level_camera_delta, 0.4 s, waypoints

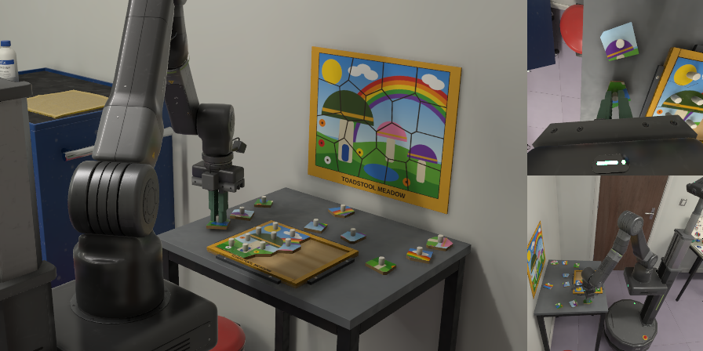R -96 626 1549, 0 100 0, 89 0 -46, 10. Base. Camera 1454, 0 32 95, 100 -1 0

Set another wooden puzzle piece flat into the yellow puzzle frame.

R519465464500514501490 B500500500
